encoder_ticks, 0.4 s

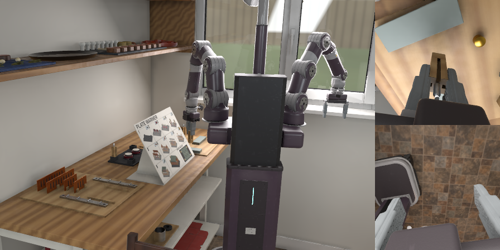R joints 47 18 6 112 0 43 -47, 303 -452 235, 0 0 -100, 0 -100 0, 94. L joints 30 11 42 111 1 16 106, 309 328 100, 0 0 -100, 70 71 0, 21. Torso joints 727. Base. Camera -1830 148 717, 96 9 -26, 10 -99 2
2585,2257,2115,3327,2048,2543,1510,94,2384,2171,2529,3313,2055,2225,3248,21,727,0,0,2048

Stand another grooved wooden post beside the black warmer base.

2586,2256,2115,3327,2048,2542,1511,94,2518,2293,2448,3143,2042,2354,3187,13,727,0,0,2048
